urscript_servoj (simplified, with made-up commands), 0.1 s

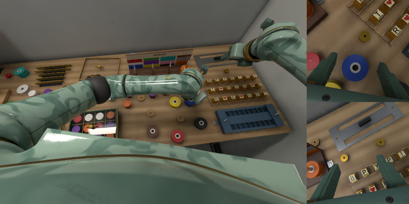R joints 58 52 -56 109 70 -90 -104, 563 -273 176, 57 1 -82, 1 -100 0, 65. L joints 56 1 -81 92 56 -90 -112, 421 -141 75, 36 -35 -87, -70 -71 0, 72. Torso joints 353. Base. Camera 122 8 568, 43 6 -90, 14 -99 0
right: servoj([1.0104, 0.9043, -0.9835, 1.9031, 1.2180, -1.5706, -1.8129])
right: rq_move(105)
left: servoj([0.9746, 0.0106, -1.4085, 1.6060, 0.9832, -1.5643, -1.9548])
left: rq_move(88)
set_torso([0.353])
set_base([0.000, 0.000, 0.0000])

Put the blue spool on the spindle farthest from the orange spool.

left: servoj([0.9678, 0.0147, -1.4133, 1.6042, 0.9722, -1.5527, -1.9576])
set_base([0.000, 0.000, 0.0003])
